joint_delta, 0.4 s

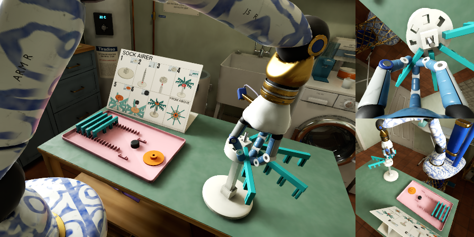R joints 9 27 -21 86 10 74 21, 492 -193 214, -6 4 -100, 60 -80 -7, 5, tips 0 -14 146, 6 7 143, -6 7 144. Torso joints 520. Camera 128 -316 514, 61 60 -53, 73 -68 8

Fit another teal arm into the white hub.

R500499500497499504501506t500497500i503502500m497502500
